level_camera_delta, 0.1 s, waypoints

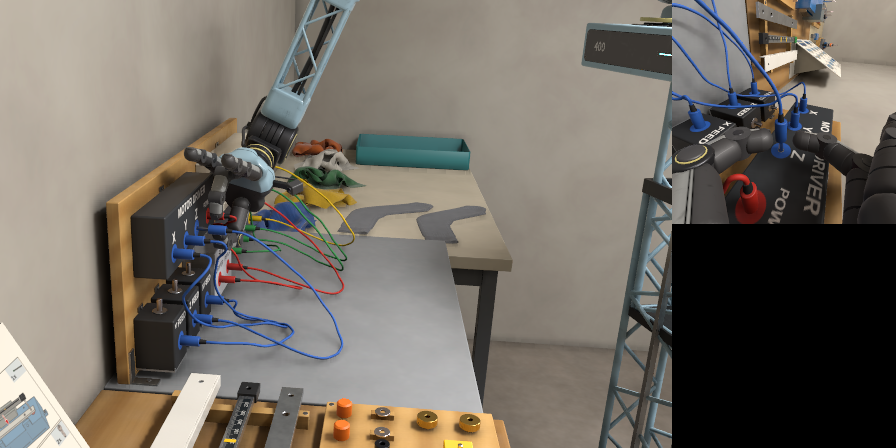R -179 346 1069, -24 36 -90, -4 -93 -36, 22, tips 0 -25 157, 30 123 159, 0 20 160, -30 124 157. Base. Camera 529, 1 30 95, 100 -4 0

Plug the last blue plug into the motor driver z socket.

R527501496501503501498t500502501i500503497m500500500r500500500 B500500500
